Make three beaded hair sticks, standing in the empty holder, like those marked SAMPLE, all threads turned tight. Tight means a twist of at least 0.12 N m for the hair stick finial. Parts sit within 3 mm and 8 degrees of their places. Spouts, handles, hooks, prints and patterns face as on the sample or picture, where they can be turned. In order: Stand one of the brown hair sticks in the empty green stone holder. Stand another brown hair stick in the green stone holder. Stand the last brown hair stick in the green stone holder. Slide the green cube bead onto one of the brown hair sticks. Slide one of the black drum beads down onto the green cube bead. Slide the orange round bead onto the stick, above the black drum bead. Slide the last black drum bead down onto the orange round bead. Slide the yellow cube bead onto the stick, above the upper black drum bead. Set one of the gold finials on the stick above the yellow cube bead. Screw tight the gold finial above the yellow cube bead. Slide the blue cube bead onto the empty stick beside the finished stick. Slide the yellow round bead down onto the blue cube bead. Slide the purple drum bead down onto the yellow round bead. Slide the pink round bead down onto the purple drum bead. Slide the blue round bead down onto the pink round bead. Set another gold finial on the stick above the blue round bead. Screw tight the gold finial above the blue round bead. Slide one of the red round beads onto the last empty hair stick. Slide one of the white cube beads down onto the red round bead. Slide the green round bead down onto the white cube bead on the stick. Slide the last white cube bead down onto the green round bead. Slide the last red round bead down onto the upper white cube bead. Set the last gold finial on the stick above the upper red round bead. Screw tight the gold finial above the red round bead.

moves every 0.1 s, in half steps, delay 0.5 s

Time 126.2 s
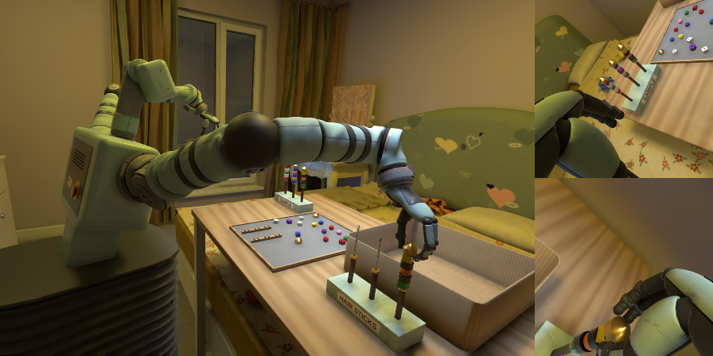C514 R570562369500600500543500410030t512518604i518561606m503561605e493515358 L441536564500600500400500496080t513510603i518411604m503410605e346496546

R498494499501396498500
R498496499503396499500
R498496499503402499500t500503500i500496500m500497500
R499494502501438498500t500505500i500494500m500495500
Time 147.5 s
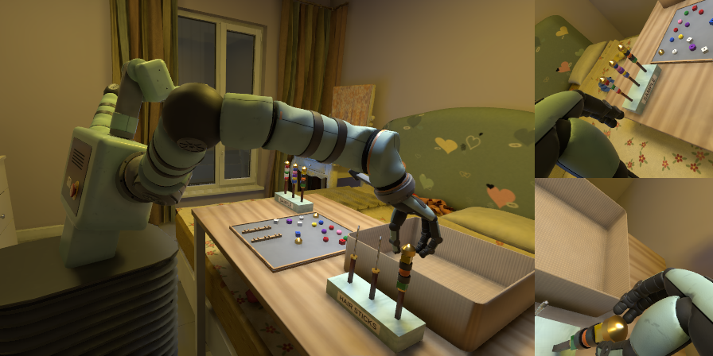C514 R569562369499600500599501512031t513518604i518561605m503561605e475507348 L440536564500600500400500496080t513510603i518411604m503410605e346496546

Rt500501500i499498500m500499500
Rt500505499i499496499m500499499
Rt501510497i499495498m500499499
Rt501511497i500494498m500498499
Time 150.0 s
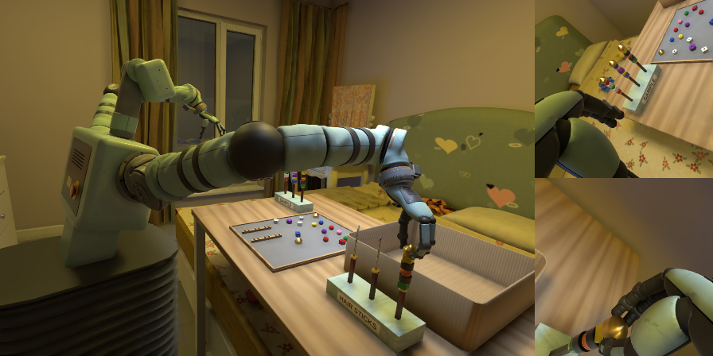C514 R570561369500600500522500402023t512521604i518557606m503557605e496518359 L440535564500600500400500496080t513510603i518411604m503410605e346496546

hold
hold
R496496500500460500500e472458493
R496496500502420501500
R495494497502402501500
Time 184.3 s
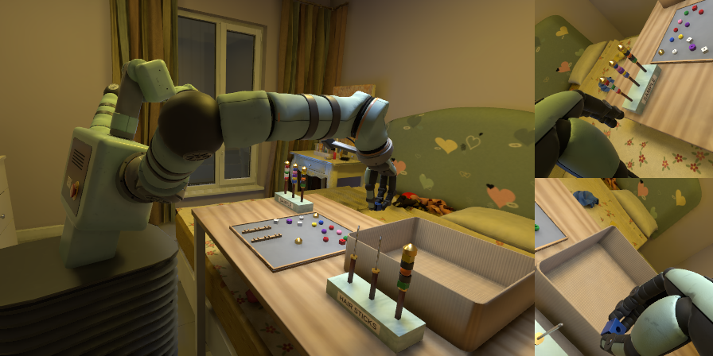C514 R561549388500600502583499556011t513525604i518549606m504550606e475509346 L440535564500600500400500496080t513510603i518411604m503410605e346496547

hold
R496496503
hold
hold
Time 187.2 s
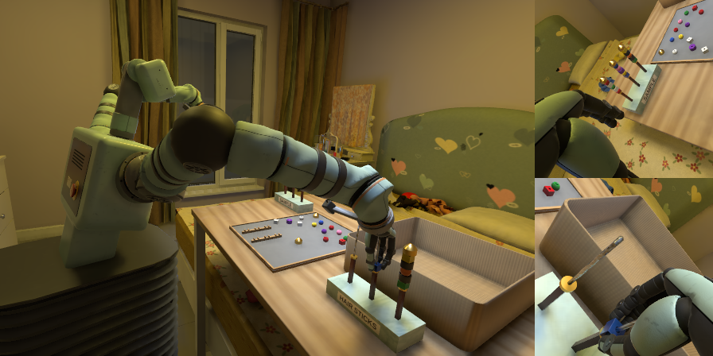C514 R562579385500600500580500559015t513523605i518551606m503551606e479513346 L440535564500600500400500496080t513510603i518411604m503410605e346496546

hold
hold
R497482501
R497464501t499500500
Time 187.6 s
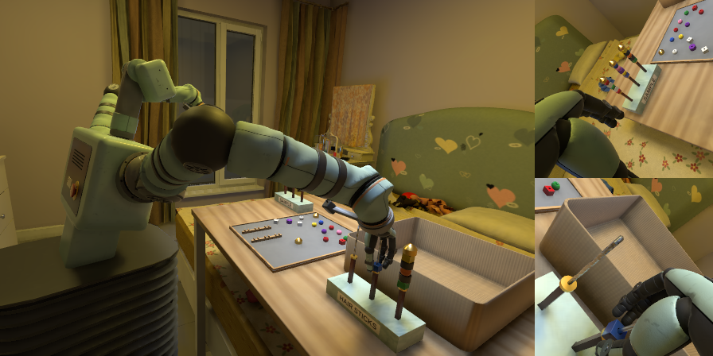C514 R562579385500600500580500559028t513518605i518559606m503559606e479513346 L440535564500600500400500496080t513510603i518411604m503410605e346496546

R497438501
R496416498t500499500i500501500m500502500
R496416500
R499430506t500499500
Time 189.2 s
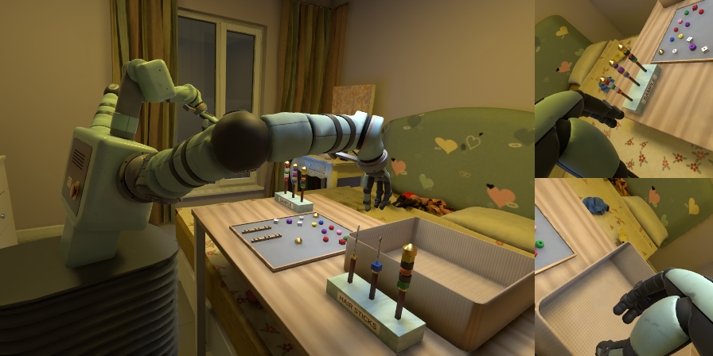C514 R568556416499600500580501559030t513518605i518561606m503562606e492516356 L440536564500600500400500496080t513510603i518411604m503410605e346496546

R477542609501542498500
R474546607501548498500
R468550604501552498500
R464554600500552500500
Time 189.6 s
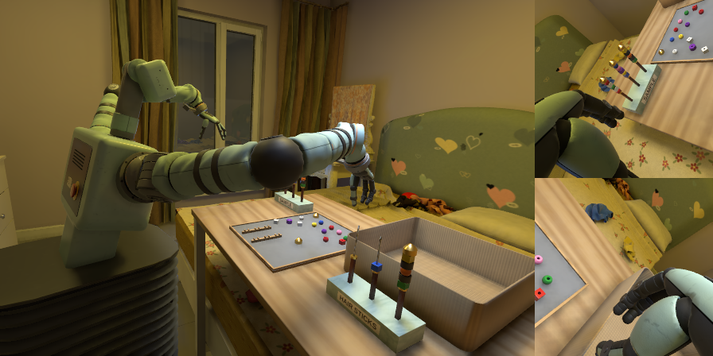C514 R568563442500600500582500557030t513518605i518561606m503562606e506525368 L440536564500600500400500496080t513510603i518411604m503410605e346496546

R461558597500550500500
R459560591501546498500
R458560580501536498500
R460554565501526498500
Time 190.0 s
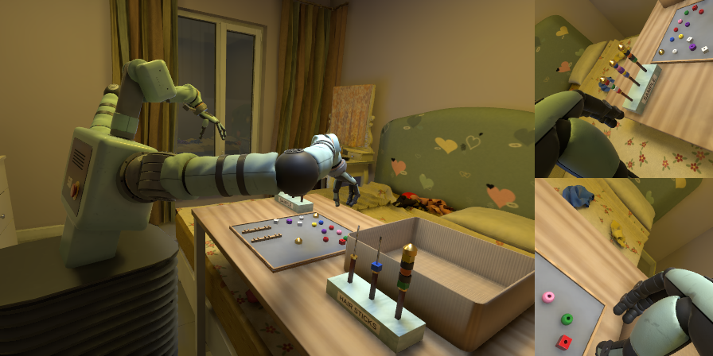C514 R563573467500600500595500531030t513518605i518561606m503562606e516533389 L440536564500600500400500496080t513510603i518411604m503410605e346496546

R469542543501514498500
R481526522
R490512506
R496502498502500501500
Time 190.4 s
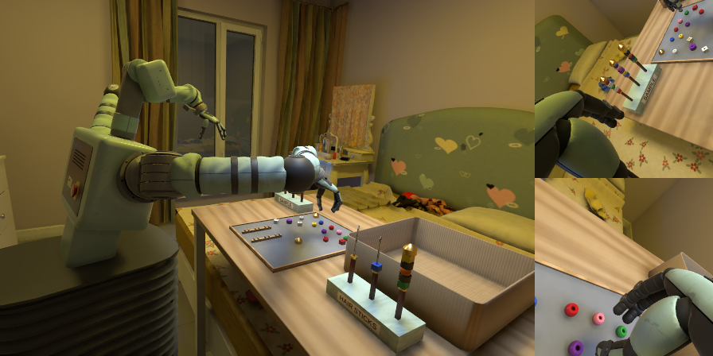C514 R556586489500600499600500493030t513518605i518561606m503562606e518539416 L440536565500600500400500496080t513510603i518411604m503410605e346496546

hold
hold
hold
hold
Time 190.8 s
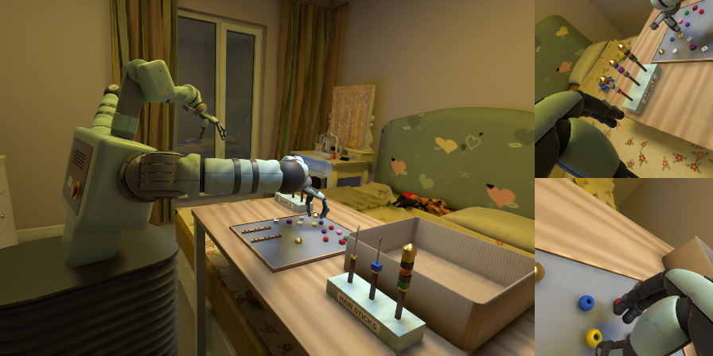C514 R549596500500600499598499481030t513518605i518561606m503562606e515544430 L440536565500600500400500496080t513510603i518411604m503410605e346497546

R502496496
R503496495
R500496496
hold
hold
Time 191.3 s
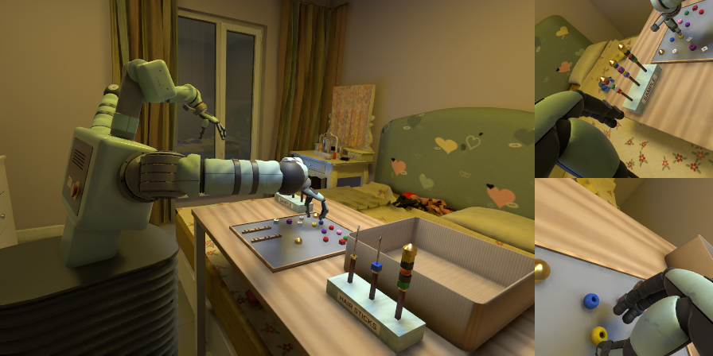C514 R549597500500600500598500481030t513518605i518561606m503562606e515545430 L440536565500600500400500496080t513510603i518411604m503410605e346497546

R497504496
R497514496e497504507
R499526497
R499530497t500504500i500496500m500496500
R497524496t500506500i500494500m500494500
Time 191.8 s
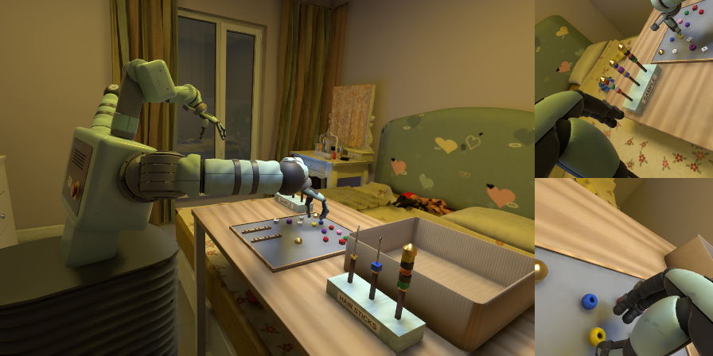C514 R550597500500600500598500481030t513518605i518561606m503562606e515545430 L440536564500600500400500496080t513510603i518411604m503410605e346497546

R498514499t500506500i500494500m500494500
R498504499t500505500i500493500m500494500
Rt500505500i500493500m500494500
Rt500505500i500493500m500494500
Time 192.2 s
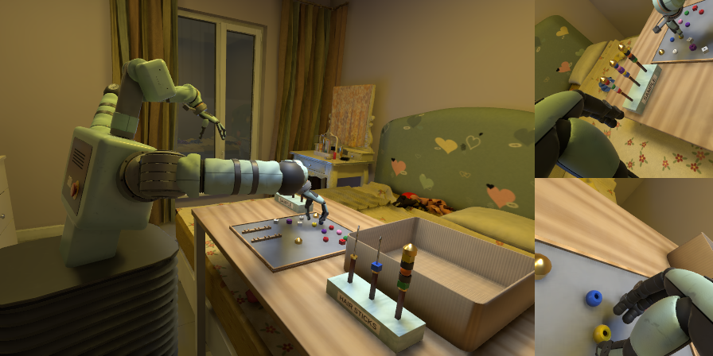C514 R549600500500600500598500481030t513518605i518561606m503562606e515546430 L440535565500600500400500496080t513510603i518411604m503410605e346496546

Rt500500499i500498499m500494499
R499496497t500504499i500495499m500498499
R499484497t501509498i499494498
R499466497t501514497i499492498m500498499
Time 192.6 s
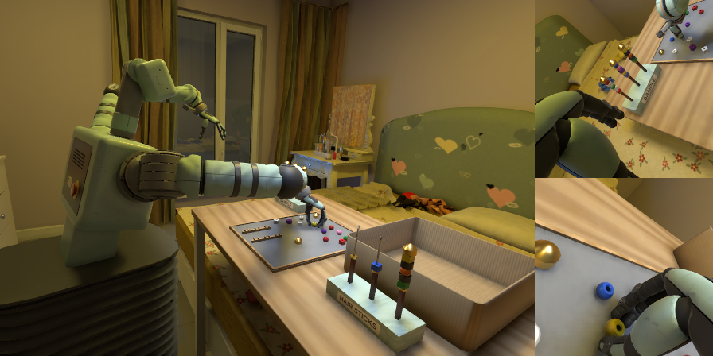C514 R549605500500600500598500481018t513524605i518554606m503555606e514548430 L440536565500600500400500496080t513510603i518411604m503410605e346496546

R500450487t501515496i499491497m500497499
R501440470m500496498
R505428443t501513496i499490496
R507422419
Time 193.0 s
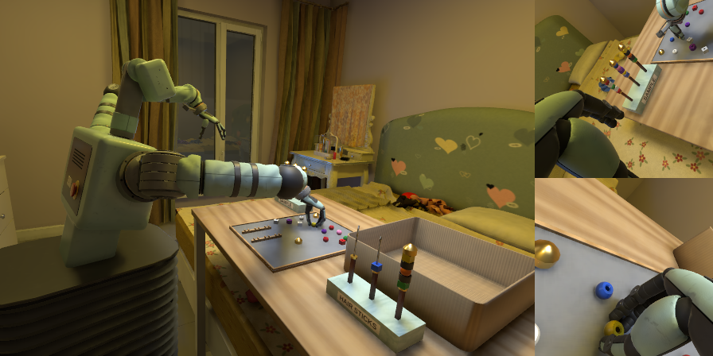C514 R549604499500600500598500481014t513524605i518551606m503550606e514548430 L440536565500600500400500496080t513510603i518411604m503410605e346496546

R510424405
R511428397
R511432392
R512436391
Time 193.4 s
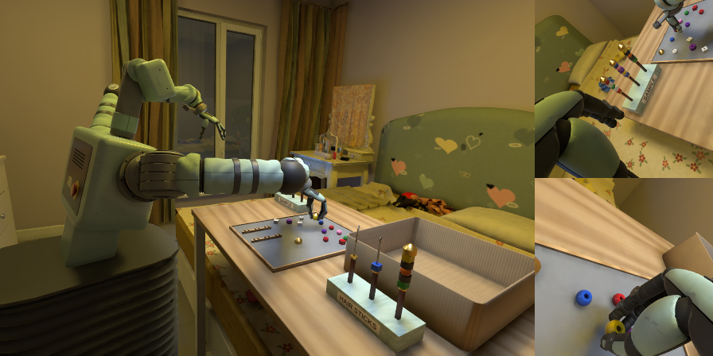C514 R550595497500600500598500481012t512526605i518551606m503551606e516543426 L440536565500600500400500496080t513510603i518411604m503410605e346496546

R513442389
R512444386
R513448384499498502500
R514452383499494502500
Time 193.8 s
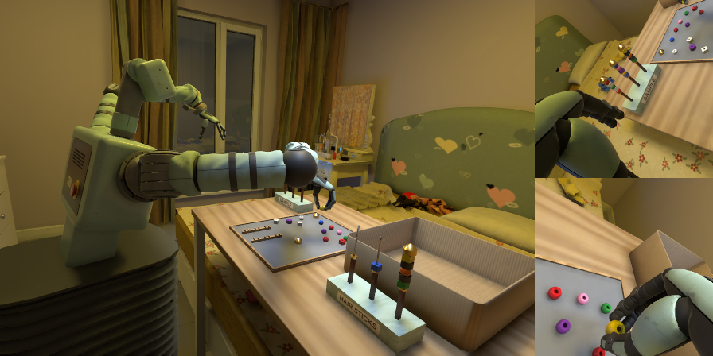C514 R552579477501600500598499481012t512526605i518550606m503550605e518533406 L440536564500600500400500496080t513510603i518411604m503410605e346496546

R514454383497492501500
R512458382498492499500
R512464382500490500500
R512468382500490500500
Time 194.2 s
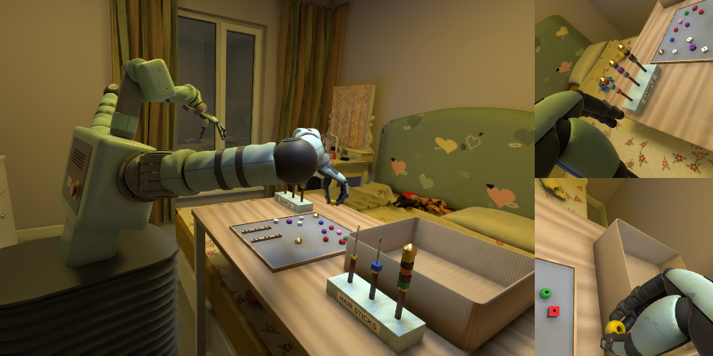C514 R554566453501600500598500481012t512526605i518550606m503550605e513525384 L440536564500600500400500496080t513510603i518411604m503410605e346496546

R513472380499490502500e432484443
R513478380499492502500e436492452
R511486388500494500500e445496463
R509494402498494499500e456498472
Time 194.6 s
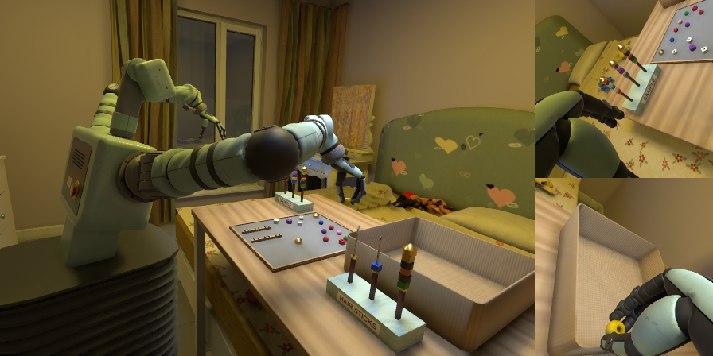C514 R557557427500600500599500487012t512526605i518550606m503550605e500519362 L440535564500600500400500496080t513510603i518411604m503410605e346496546

R506500432e475500484
R504504460
R500502482
R498498495
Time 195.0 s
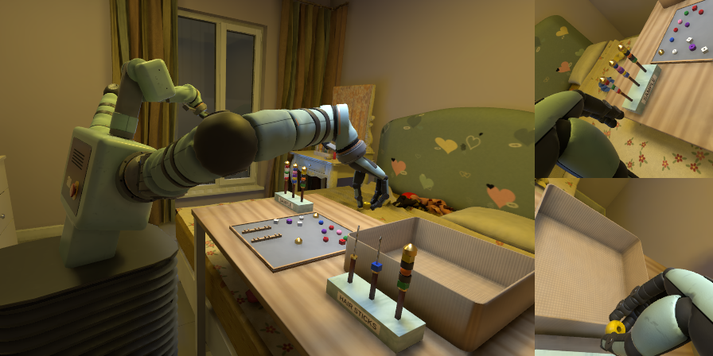C514 R560552400500600501600500494012t512526605i518550606m503550605e483515349 L440536564500600500400500496080t513510603i518411604m503410605e346496546

hold
hold
hold
hold
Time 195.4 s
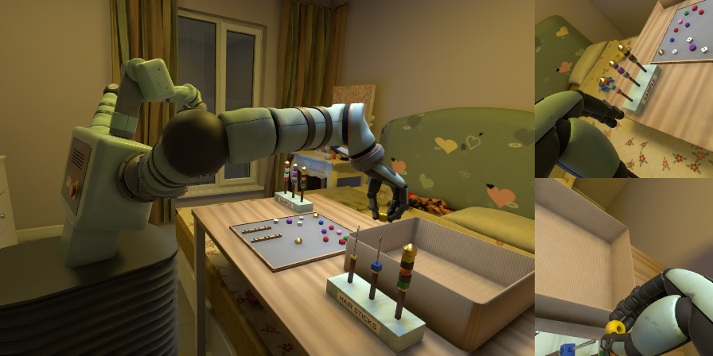C514 R562552384500600500600500497012t512526605i518550606m503550605e476515344 L440535564500600500400500496080t513510603i518411604m503410605e346496546

R495498502
hold
R496496503
R497496501
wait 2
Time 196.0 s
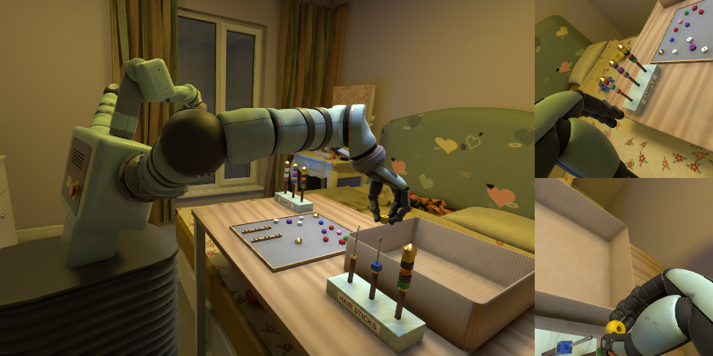C514 R562552384500600500600500497012t512526605i518550606m503550605e476515344 L440535564500600500400500496080t513510603i518411604m503410605e346496546

R500506500
R500518500
R499526502
R498528499
R498522499
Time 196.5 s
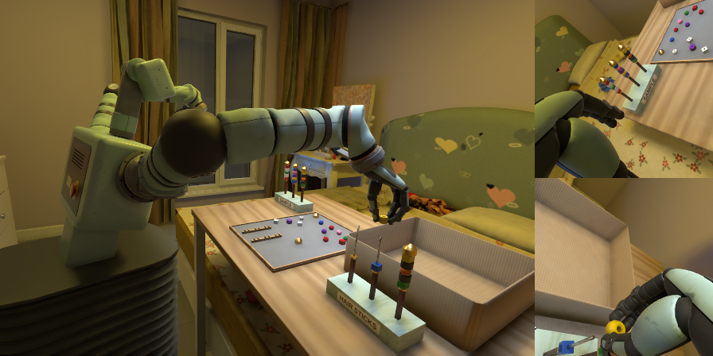C514 R562552384500600500600500497012t512526605i518550606m503550605e476515344 L440536564500600500400500496080t513510603i518411604m503410605e346496546

R498518499
R497524501
R496534500
R497542501
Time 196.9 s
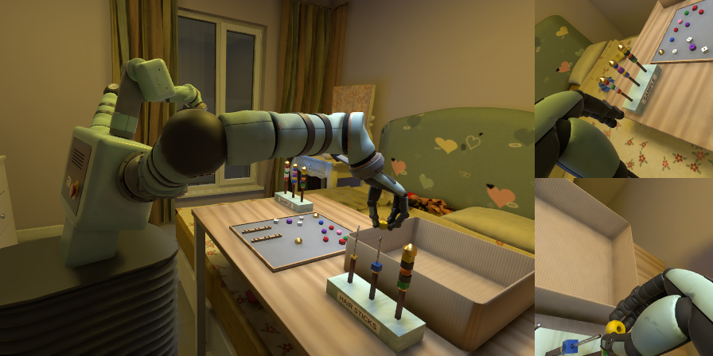C514 R562556384500600500600500497012t512526605i518550606m503550605e476515344 L440535564500600500400500496080t513510603i518411604m503410605e346496546

R498548499
R498542499e508510502
R497528501t500510497i500493498m501497499
R497514501t500503499i500498499m500499499
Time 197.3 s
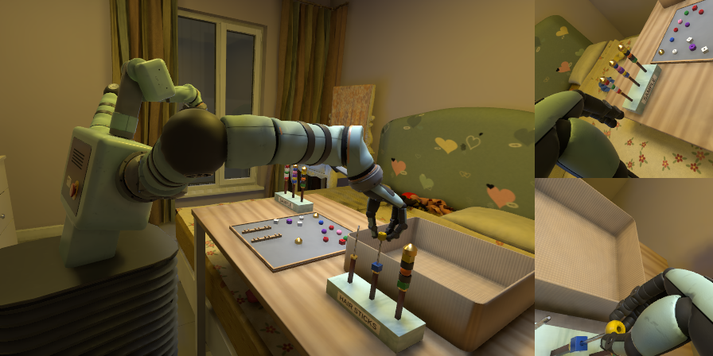C514 R562562384500600500600500497012t512526605i518550606m503550605e476514344 L440535564500600500400500496080t513510603i518411604m503410605e346496546

R496504498t500499500i500501500m500501500
R496500498i500501500m500501500
Rt500499500i500502500m500502500
Rt500498500i500502500m500503500
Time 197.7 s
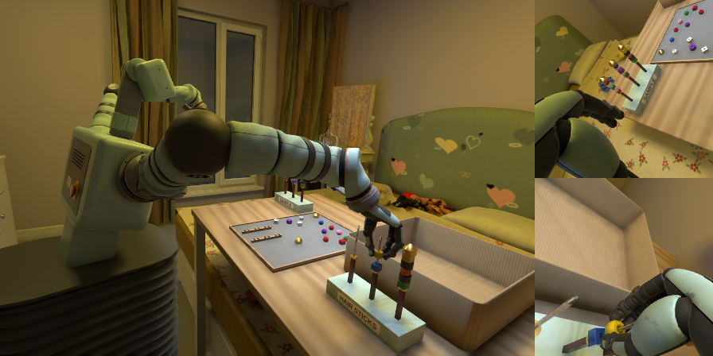C514 R562573384500600500600500497012t512526605i518550606m503550605e477515345 L440536564500600500400500496080t513510603i518411604m503410605e346496546

Rt501495500i499507500m500506500
Rt501493500i500509500m500508500
hold
Rt500497500
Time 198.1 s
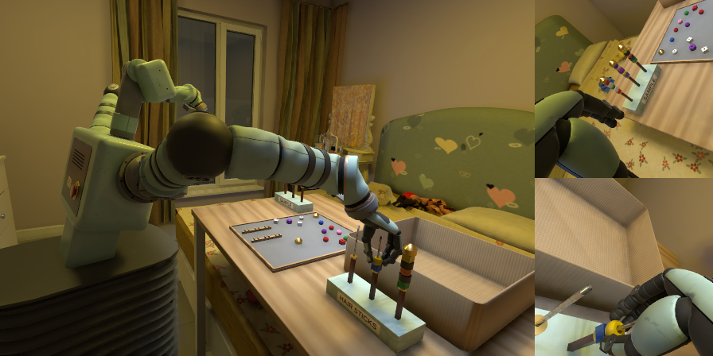C514 R562576384500600500600500497015t512524605i518552606m503552605e477516345 L440535564500600500400500496080t513510603i518411604m503410605e346496547

hold
R498494499
R498482499
R497464501
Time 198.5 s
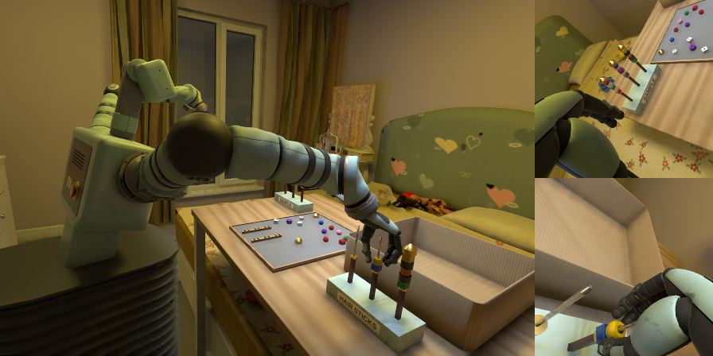C514 R562576384500600500600500497025t513520605i517558606m503557605e477516345 L440536564500600500400500496080t513510603i518411604m503410605e346496547

R497438501
R497418501m500501500
R495424506t500499500i500501500m500502500
R491442518500498500500
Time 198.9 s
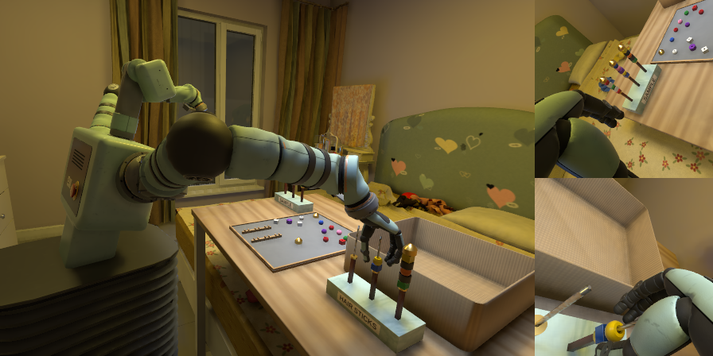C514 R562575384500600500600500497032t513517605i518562606m503561605e477516345 L440535564500600500400500496080t513510603i518411604m503410605e346496546

R483456550500492500500
R472466582500486500500e527506513
R466478604500478500500e536508517
R463488615503472499500e543506525
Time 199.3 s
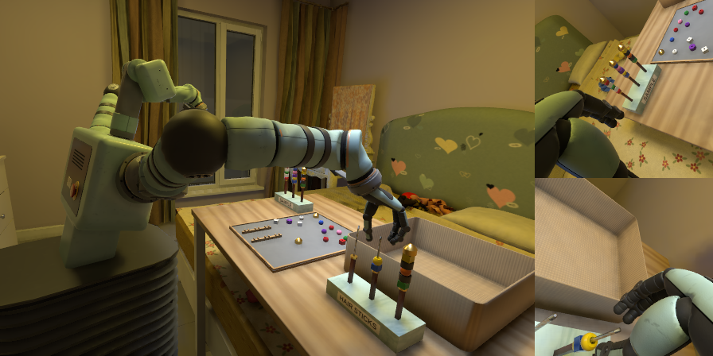C514 R562561385500600500600500497032t513517605i518562606m503561605e476515344 L440535564500600500400500496080t513510603i518411604m503410605e346496546

R460498618502466501500e547506531
R460506618500464500500e551508537
R461512619500462500500
R461516619502462501500
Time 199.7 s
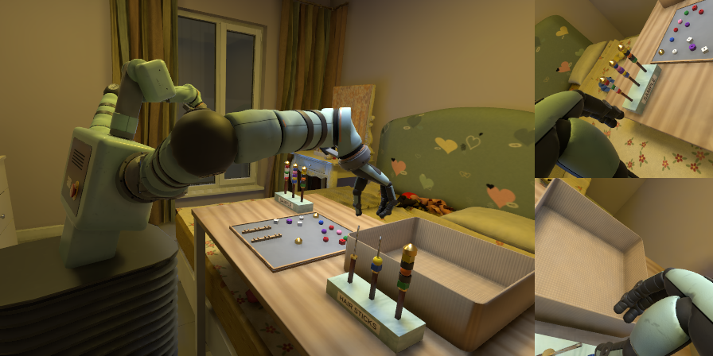C514 R558553398500600500600500505034t513516605i518563606m503563605e479515346 L440535564500600500400500496080t513510603i518411604m503410605e346496546

R462522617502466501500
R461526614502472501500
R461530614503478499500
R462536613503486499500e556520586
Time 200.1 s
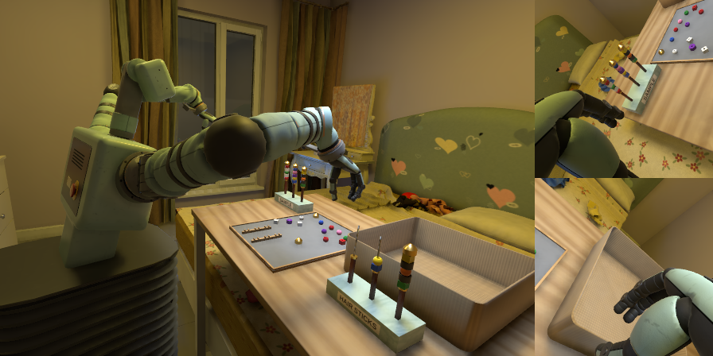C514 R550554425500600499595500530034t513516605i518563606m503563605e488516352 L440536564500600500400500496080t513510603i518411604m503410605e346496546

R463542611
R464544609
R465550607
R466556605
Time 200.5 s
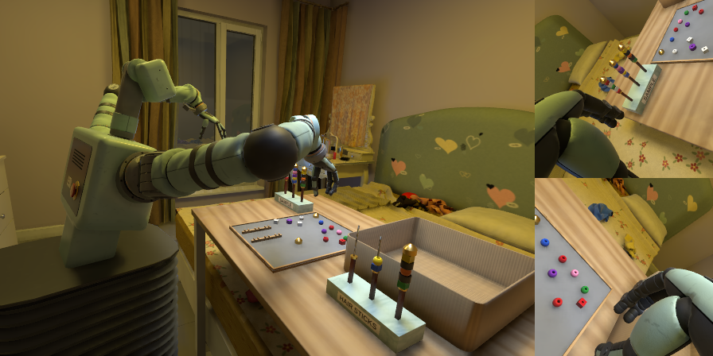C514 R542559451500600500586500552034t513516605i518563606m503563605e501519364 L440536564500600500400500496080t513510603i518411604m503410605e346496546

R468564600
R470570592
R474574578
R481572559
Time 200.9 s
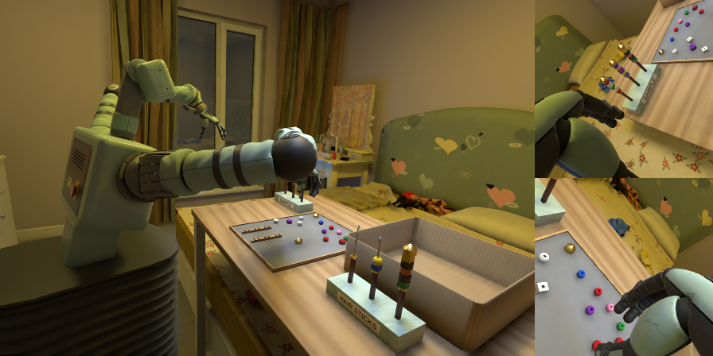C514 R535570476500600500583500555034t513516605i518563606m503563605e513525385 L440536564500600500400500496080t513510603i518411604m503410605e346496546

R488558534
R494538513
R500518500
hold
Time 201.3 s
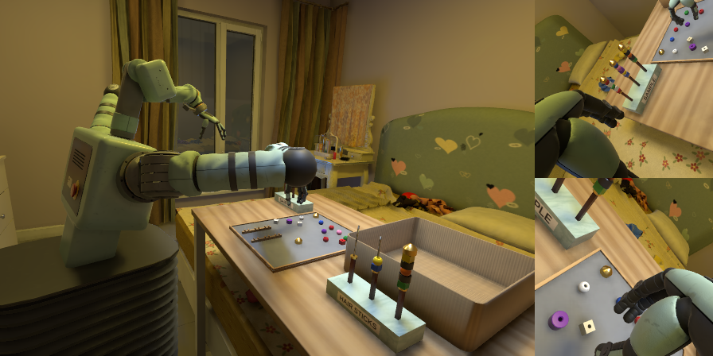C514 R528585498500600500583500555034t513516605i518563606m503563605e518533408 L440536565500600500400500496080t513510603i518411604m503410605e346496546

hold
R499498497
hold
R499506497
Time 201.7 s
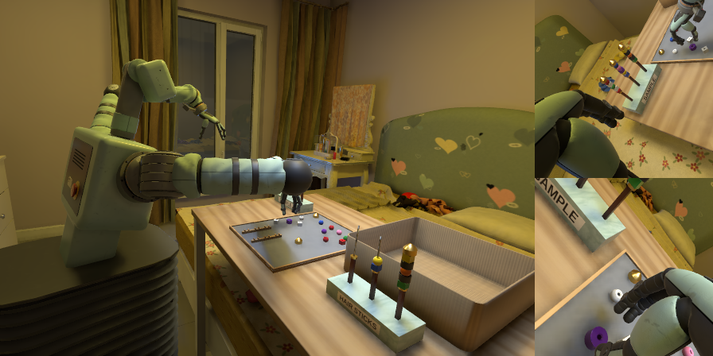C514 R526596505500600500583500555034t513516605i518563606m503563605e518541418 L440536565500600500400500496080t513510603i518411604m503410605e346496546

R502516496
R502526496
R499530497500498500500t500505500i500495500m500497500e498514508
R499524497t500507500i500493500m500495500
R499514497500500500500t500507500i500493500m500495500
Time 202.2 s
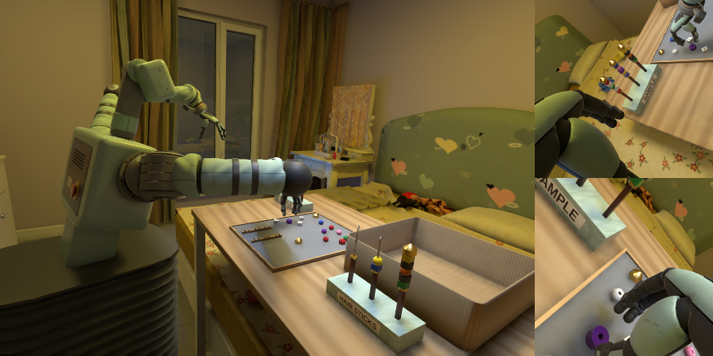C514 R526597505500600500583500555034t513516605i518563606m503563605e518542418 L440536565500600500400500496080t513510603i518411604m503410605e346496546

Rt500507500i500493500m500495500
Rt500506500i500493500m500495500
Ri500496499m500495500
Rt500501499i500498499m500495500
